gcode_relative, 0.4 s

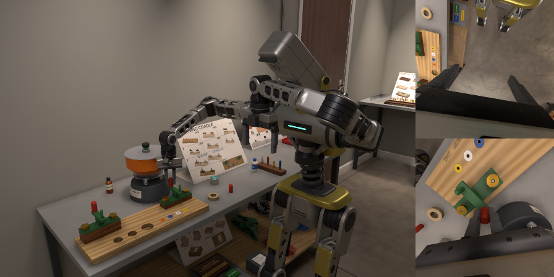R 345 -495 121, 0 0 -100, 86 -50 0, 20. L 276 -37 391, 0 0 -100, 0 100 0, 110. Base. Camera 1114 657 773, -62 -72 -31, -75 66 -3

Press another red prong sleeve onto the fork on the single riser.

T1 G91 G1 X-0.5 Y0.8 Z-13.3 A0.0 B0.0 C0.0 S0.0
